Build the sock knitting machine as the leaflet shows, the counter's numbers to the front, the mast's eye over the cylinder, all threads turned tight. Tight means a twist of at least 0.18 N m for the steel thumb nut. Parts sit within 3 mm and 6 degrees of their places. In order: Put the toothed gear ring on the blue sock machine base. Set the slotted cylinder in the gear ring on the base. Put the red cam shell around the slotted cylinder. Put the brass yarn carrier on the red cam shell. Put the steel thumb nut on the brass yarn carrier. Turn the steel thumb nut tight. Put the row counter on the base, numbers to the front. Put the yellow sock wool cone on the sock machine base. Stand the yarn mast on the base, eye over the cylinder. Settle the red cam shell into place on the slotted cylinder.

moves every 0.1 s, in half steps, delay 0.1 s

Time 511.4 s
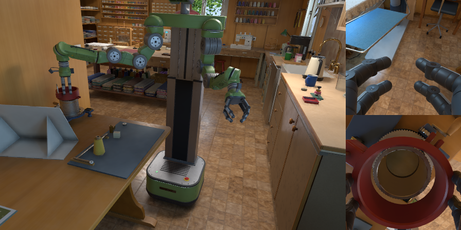C524 R332623618500600501462499592126t519428647i518570647m482569647r482429647e404569645 L575607493498557418400501502032t518524647i518476647m482476646r482524647e564598616

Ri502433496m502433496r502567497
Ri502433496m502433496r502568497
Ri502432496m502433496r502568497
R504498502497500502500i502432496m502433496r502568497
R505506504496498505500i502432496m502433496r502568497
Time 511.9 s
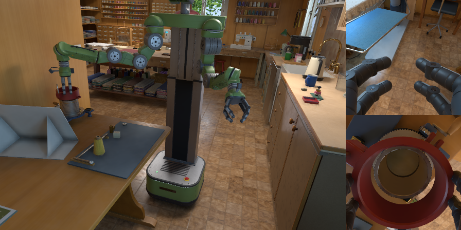C524 R332623617500600501462500592126t519428647i518570647m482569647r482429647e404569645 L575607493498557418400501502032t518524647i518476647m482476646r482524647e564598616

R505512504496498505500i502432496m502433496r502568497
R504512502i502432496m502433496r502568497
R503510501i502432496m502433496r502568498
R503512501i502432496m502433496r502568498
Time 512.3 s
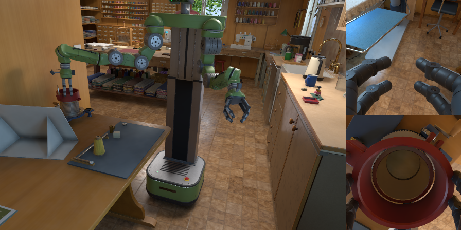C524 R332626618498600498461501592126t519428647i518570647m482569647r482429647e406573646 L575607493498557418400501502032t518524647i518476647m482476646r482524647e564598616

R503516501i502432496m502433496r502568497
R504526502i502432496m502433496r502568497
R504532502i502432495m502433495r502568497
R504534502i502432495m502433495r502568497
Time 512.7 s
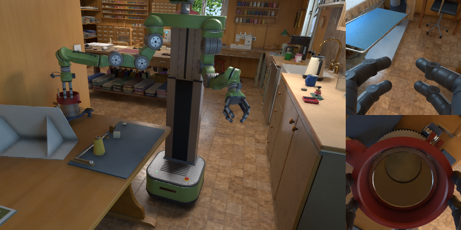C524 R332632618498600498461501592126t519428647i518570647m482569647r482429647e406575646 L575607493498557418400501502032t518524647i518476647m482476646r482524647e564598616

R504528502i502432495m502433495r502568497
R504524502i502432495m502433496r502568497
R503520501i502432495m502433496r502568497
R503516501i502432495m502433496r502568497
